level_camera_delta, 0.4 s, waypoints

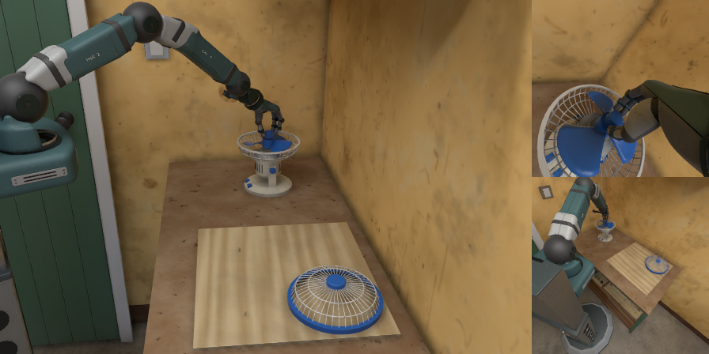R 13 572 1559, 6 99 12, 80 -12 59, 30, tips 14 25 124, 24 70 126, 6 69 125. Base. Camera 777, 0 43 90, 100 -1 0

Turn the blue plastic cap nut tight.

R497501502447422452492t501504501i500495500m500496501 B500500500
